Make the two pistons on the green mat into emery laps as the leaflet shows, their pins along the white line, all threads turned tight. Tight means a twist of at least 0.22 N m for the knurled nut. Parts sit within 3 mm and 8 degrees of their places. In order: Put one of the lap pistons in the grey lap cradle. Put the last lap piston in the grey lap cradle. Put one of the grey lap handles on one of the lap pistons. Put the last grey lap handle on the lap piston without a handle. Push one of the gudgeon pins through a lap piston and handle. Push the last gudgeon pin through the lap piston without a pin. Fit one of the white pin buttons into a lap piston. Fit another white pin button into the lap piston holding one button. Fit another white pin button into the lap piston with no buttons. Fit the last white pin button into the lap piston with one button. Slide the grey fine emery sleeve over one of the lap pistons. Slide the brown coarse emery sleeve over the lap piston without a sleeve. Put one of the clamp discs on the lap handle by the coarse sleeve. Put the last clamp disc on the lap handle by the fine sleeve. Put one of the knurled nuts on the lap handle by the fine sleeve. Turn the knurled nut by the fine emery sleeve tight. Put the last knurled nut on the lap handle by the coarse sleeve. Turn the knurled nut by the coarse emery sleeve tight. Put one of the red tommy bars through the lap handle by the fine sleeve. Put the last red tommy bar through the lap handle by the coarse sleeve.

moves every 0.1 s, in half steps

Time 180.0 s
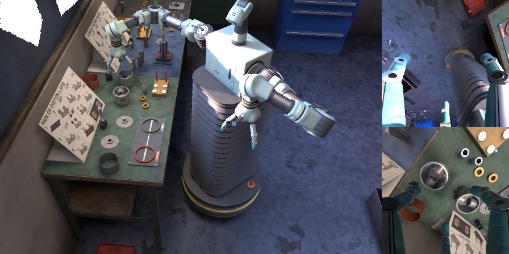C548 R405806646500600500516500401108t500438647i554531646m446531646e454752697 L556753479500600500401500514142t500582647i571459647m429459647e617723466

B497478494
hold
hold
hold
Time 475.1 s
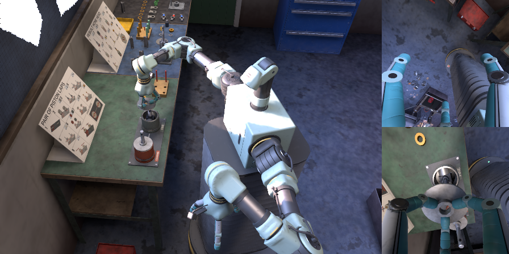C548 R451800563499600501565501424030t500476632i519511632m480511631e500750613 L526753379500600500413500549142t500582647i571459647m429459647e579724344

R518518541
R511538525
R506558511
R503568505
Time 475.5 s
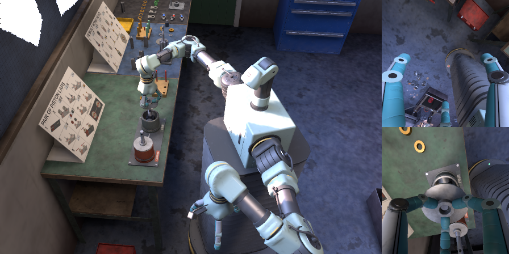C548 R453805568499600501565501424030t500476632i519511632m480511631e504751616 L526753379500600500413500549142t500582647i571459647m429459647e579724344

R504572503
R504572501
R504570501
R502562500
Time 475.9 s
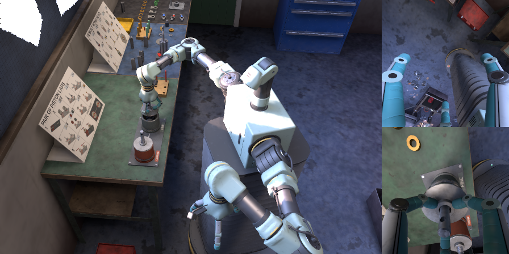C548 R453818568500600501565501424030t500476632i519511632m480511631e505755616 L525753379500600500413500549142t500582647i571459647m429459647e579724344

R502548500
R502534500
R502518500
hold
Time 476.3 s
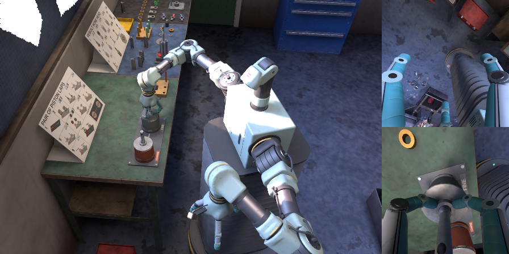C548 R453825568499600501565501424030t500476632i519511632m480511631e505757616 L525753379500600500413500549142t500582647i571459647m429459647e579724344

hold
hold
Rt500505498i493497496m507496497
Rt500502499i497499499m502499499
Rt500499500i501500500m499500500
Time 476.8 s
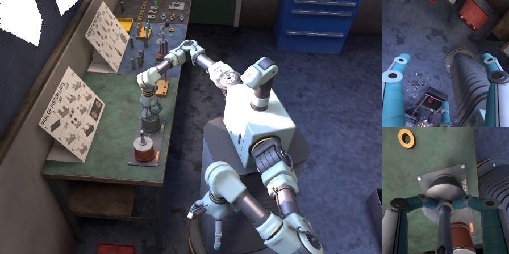C548 R453825568499600501565501424030t500476632i519511632m480511632e505757616 L526753379500600500413500549142t500582647i571459647m429459647e579724344

Rt500498500i502501500m498501500
R502500500t500497500i503502500m498502500
Rt500496500i504502500m497502500
Rt500495500i506504500m495503500
Ri507504501m494504501
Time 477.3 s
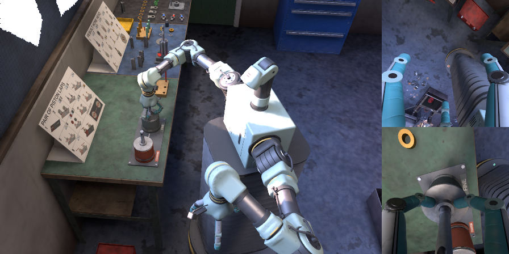C548 R453825568499600501565501424038t500472632i522513631m477513631e505757616 L526753379500600500413500549142t500582647i571459647m429459647e579724344

Ri506504501m494504501
R502498498i505503502
Rt500500501m496502502
R502496498
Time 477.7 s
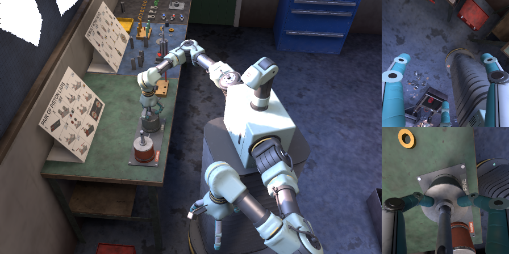C548 R453825568499600501565501424048t500469632i528516632m472516632e505757616 L526753379500600500413500549142t500582647i571459647m429459647e579724344

Rm498501502
Rt500499501i501500501m500500501
Rt500502499i495497498m505497498
Rt500505498i491494496m509495496
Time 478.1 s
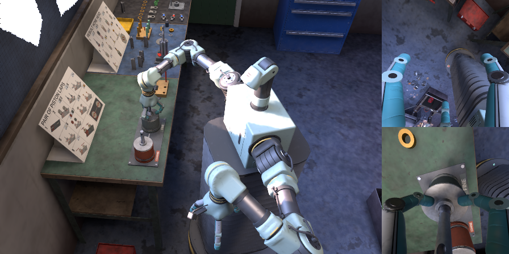C548 R453825568499600501565501424049t500469633i529517633m471517633e505757615 L526753379500600500413500549142t500582647i571459647m429459647e579724344

Rt500507496i488493494m512493494
Ri491495496m508495496
Rt500496502i506504504m494503504
Rt500494503i509505505m492505505
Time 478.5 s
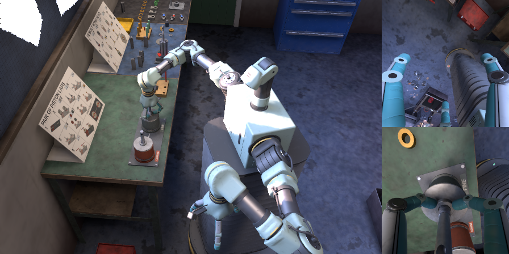C548 R453825568499600501565501424033t500473631i520512629m479512630e505757615 L525753379500600500413500549142t500582647i571459647m429459647e579724344

Rt500494503i509506505m491506505
R502496500t500498501i503502501m497502501
R502480500
R502458500
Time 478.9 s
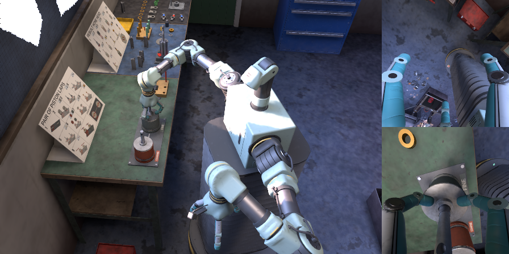C548 R453824568499600501565501424047t500468633i528516633m473516633e505757616 L526753379500600500413500549142t500582647i571459647m429459647e579724344

R502420500t500501499
R504386501
R504368501i499500500
R504368501m501500499
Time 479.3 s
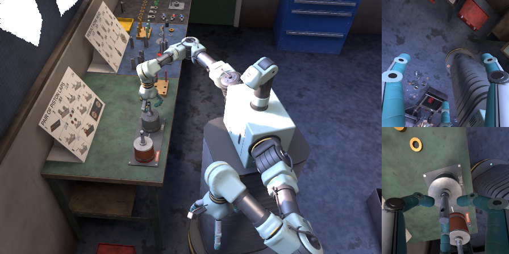C548 R453809568499600501565501424047t500469632i527516633m473516633e505752616 L525753379500600500413500549142t500582647i571459647m429459647e579724344

R502390500
R502418500
R502450500
R502474500
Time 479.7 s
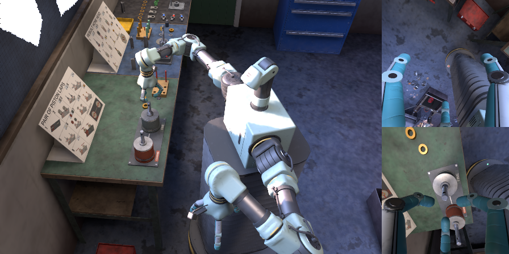C548 R453795568499600501565501424046t500469632i527516633m473516632e504748616 L526753379500600500413500549142t500582647i571459647m429459647e579724344

hold
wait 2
Rt500499501i501500500m499500501
Rt500493507i508504507m493504507
Rt500476514i522512514m478513514
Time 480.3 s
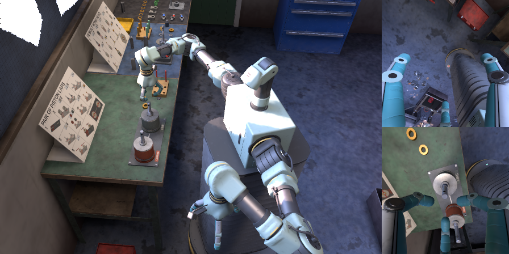C548 R453793568499600501565501424047t500468633i527516633m473516633e504748615 L526753379500600500413500549142t500582647i571459647m429459647e579724344

Rt500459513i535520513m465520513
Rt500459506i531518507m468518507
hold
Rt500489498i511506498m489506498
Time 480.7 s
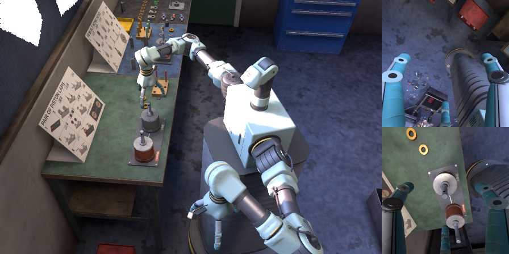C548 R453793568499600501565501424137t500421647i565538648m435538648e504748615 L525753379500600500413500549142t500582647i571459647m429459647e579724344

hold
hold
hold
R496508518t500508500i495497500m506497500
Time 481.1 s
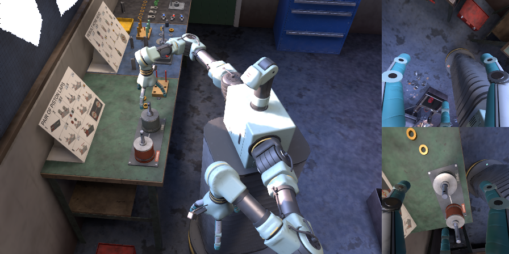C548 R453793568499600501565501424142t500418646i570540647m430540646e504748615 L526753379500600500413500549142t500582647i571459647m429459647e579724344

R490524537t500514500i490494500m511494500
R481548570500504500500t500512500i490494500m511494500
R474568597500508502500t500508500i491495500m510494500
R467582618500514502500t500505500i491495500m510494500
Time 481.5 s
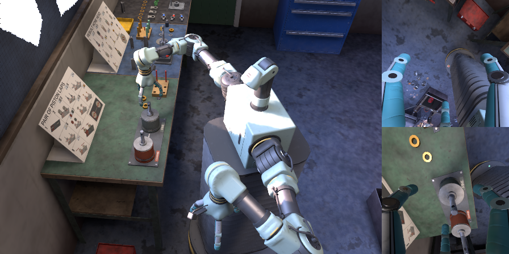C548 R450801580500600501563501422116t500434647i558533647m444533647e508750618 L526753379500600500413500549142t500582647i571459647m429459647e579724344

R463588627500518502500t500504500i490495500m510494500
R463590629500522500500t500505500i491495500m510494500
R463592629500524500500t500507500i491495500m510494500
R463592629500524502500t500508500i490494500m510494500
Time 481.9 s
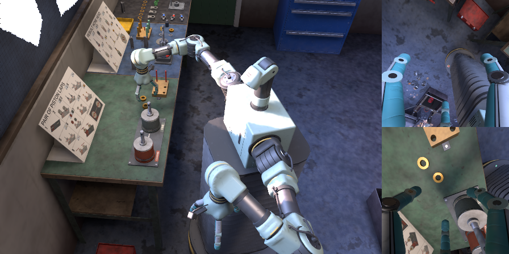C548 R444815598500600500554500416096t500439647i548528647m455526647e511752619 L526753380500600500413500549142t500582647i571459647m429459647e579724344

R463592627500520502500t500509500i490494500m510494500
R467592618502516502500t500509500i490494500m510494500e469528481
R473588601502512502500t500508500i490494500m509495500
R479574571t500508500i495497500m504498500
